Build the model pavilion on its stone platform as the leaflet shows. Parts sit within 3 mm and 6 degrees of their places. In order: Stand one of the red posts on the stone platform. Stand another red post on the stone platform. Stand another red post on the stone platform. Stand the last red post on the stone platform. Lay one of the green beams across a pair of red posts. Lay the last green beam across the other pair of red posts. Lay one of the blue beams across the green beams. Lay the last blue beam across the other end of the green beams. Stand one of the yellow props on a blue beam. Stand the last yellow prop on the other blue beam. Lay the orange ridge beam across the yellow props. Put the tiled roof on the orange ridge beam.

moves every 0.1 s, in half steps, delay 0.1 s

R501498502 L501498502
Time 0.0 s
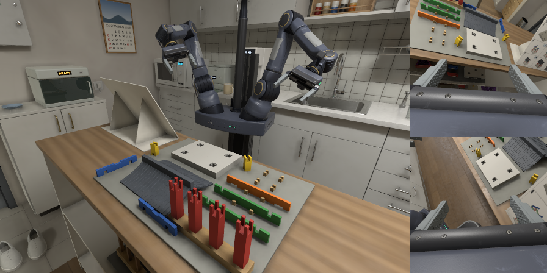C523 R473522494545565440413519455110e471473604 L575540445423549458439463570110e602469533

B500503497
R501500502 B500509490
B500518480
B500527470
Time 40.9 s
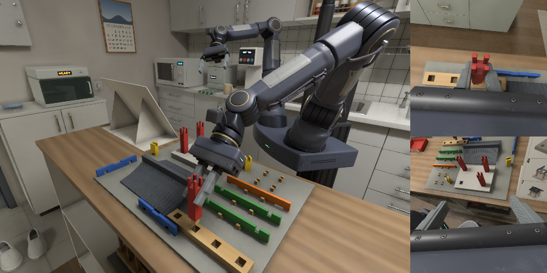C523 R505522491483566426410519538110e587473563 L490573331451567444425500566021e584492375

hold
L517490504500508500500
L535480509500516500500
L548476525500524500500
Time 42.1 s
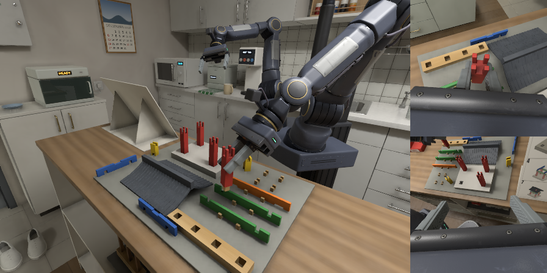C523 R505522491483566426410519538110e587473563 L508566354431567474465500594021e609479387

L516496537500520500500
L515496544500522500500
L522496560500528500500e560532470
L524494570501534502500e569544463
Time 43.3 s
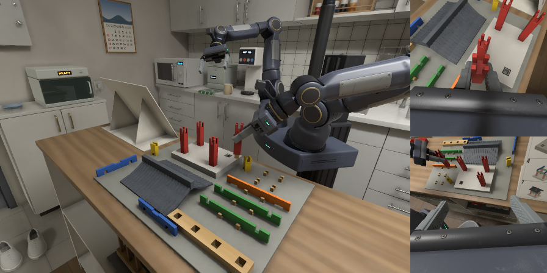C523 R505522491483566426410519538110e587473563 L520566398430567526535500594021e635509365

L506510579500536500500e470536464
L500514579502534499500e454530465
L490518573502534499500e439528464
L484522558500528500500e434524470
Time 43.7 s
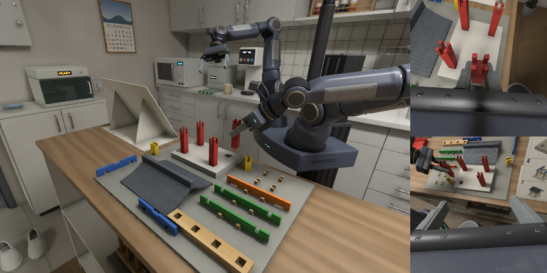C523 R505522491483566426410519538110e587473563 L520568413438567542556500583021e629514360

L482528536500518500500e445518479
L487528520500510500500e462514487
hold
L500500500
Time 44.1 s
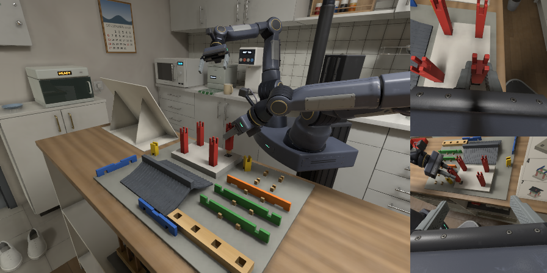C523 R505522491483566426410519538110e587473563 L517574420444567549566500575021e617519354

hold
hold
hold
L502502501
L501506502
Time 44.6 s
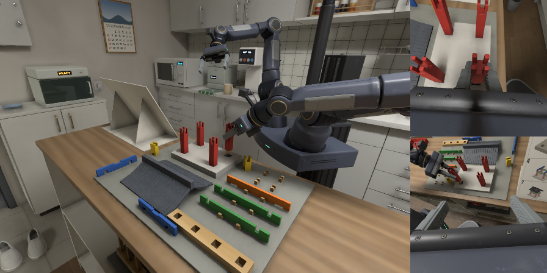C523 R505522491483566426410519538110e587473563 L517574420444567549566500575021e617519354

L501510502
L502514499
L502516501
L502516501
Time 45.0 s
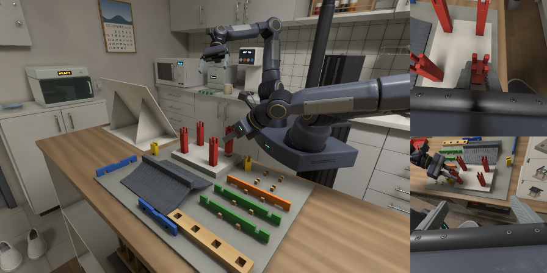C523 R505522491483566426410519538110e587473563 L517577420444567549566500575021e616520354

L502514501
L502512501
L501508502
hold
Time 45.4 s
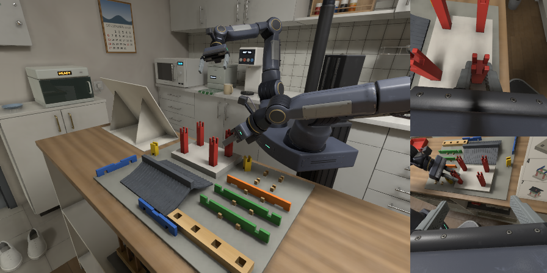C523 R505522491483566426410519538110e587473563 L516580420444567549566500575021e615520354

L502500501
hold
L502500501500500500516
hold
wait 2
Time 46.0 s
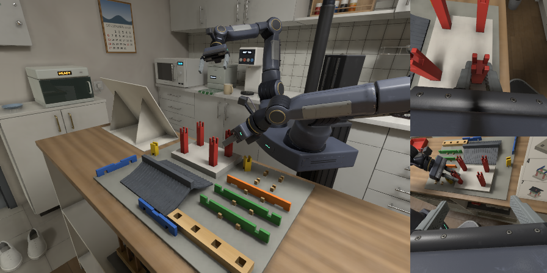C523 R505522491483566426410519538110e587473563 L517580420444567549566500575032e615520354

L504494499
L514476490
L527454476500500500495
L539442459
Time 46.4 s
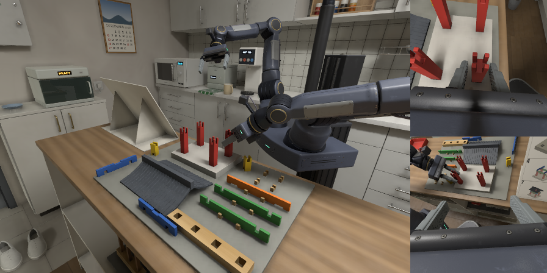C523 R505522491483566426410519538110e587473563 L518577418444567549566500575037e621522354

L541440442
L533462421
L524486403e550550503
L518502394
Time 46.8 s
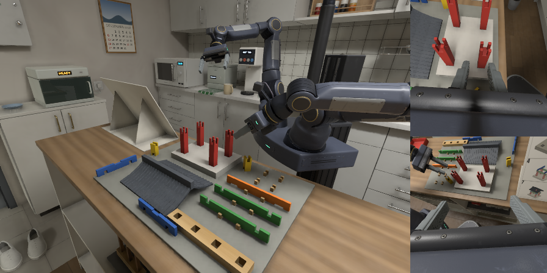C523 R505522491483566426410519538110e587473563 L526567403444567549566500575032e636531356

L514510395
L511514392499500498500
L509516392
L506522395498500499500
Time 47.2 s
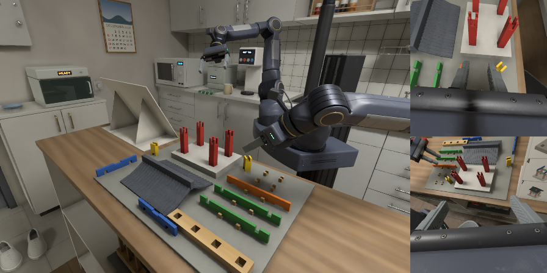C523 R505522491483566426410519538110e587473563 L529569379444567549566499575032e639540355

L504526396
L499530401
L494534415
L488536445498500499500
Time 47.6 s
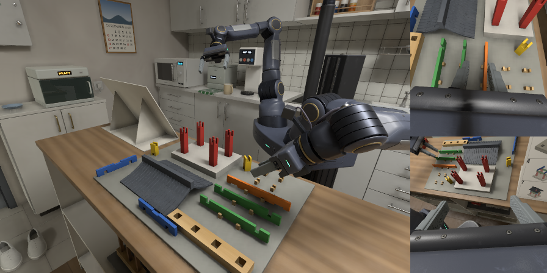C523 R505522491483566426410519538110e587473563 L530575357445567549566500575032e635547353

L484532477
L486520495
hold
hold
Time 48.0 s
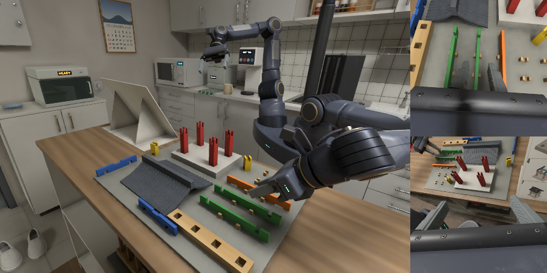C523 R505522491483566427410519538110e587473563 L527581351445568549566500575032e632549351

hold
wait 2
L501496504
hold
hold
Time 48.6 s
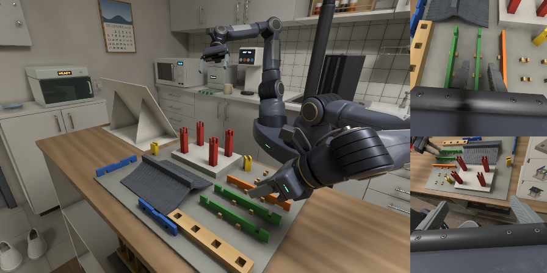C523 R505522491483566427410519538110e587473563 L527581352445568549566500575032e632549351

hold
L494514508
L485530514
L478538520
L479540522
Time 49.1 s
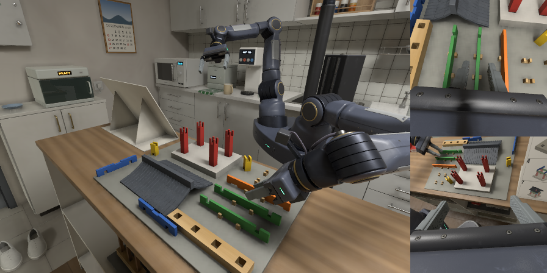C523 R505522491483566427410519538110e587473563 L524586353445568549566500575032e630552351

L482536519
L487526514
L496512507
hold
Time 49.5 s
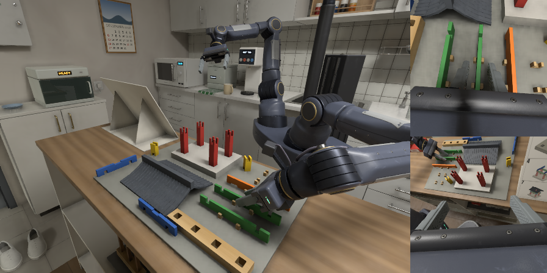C523 R505522491483566427410519538110e587473563 L521593357445568549566500575032e628555350

hold
L501498502500500500468
hold
hold
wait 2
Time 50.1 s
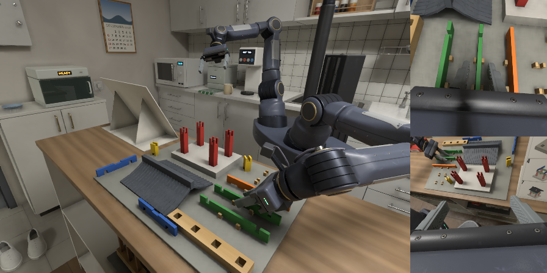C523 R505522491483566426410519538110e587473563 L520593357445568549566500575017e628555350

hold
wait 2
L502496501
L502486501
L501474502
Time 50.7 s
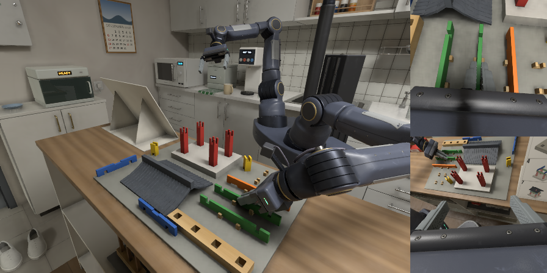C523 R505522491483566427410519538110e587473563 L521593357445568549566500575007e628555350

L501468504
L501468504
L502480501
hold
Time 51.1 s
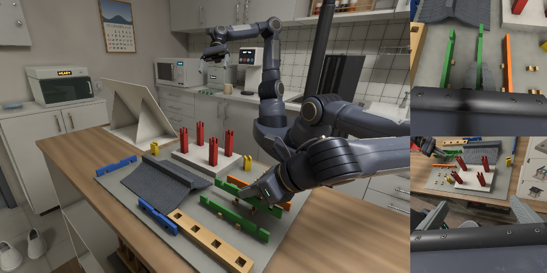C523 R505522491483566426410519538110e587473563 L521587357445568549566500575007e628551350

hold
hold
L498476509
L491454521
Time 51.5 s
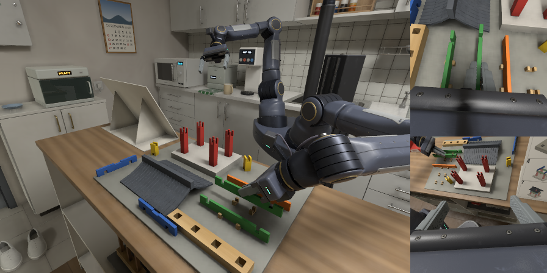C523 R505522491483566427410519538110e587473563 L521586357445568549566500575007e628551350

L481442540
L471438557
L463438572
L459444579e467452498
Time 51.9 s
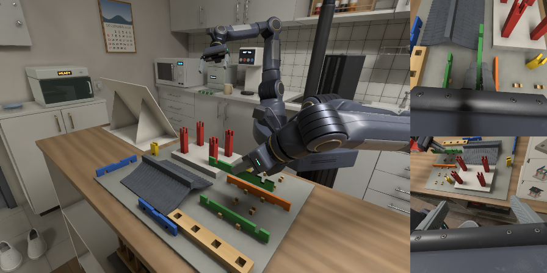C523 R505522491483566427410519538110e587473563 L514572369445568548566500575007e623542349

L458450583e461452500
L456454586
L456458586
L454462586
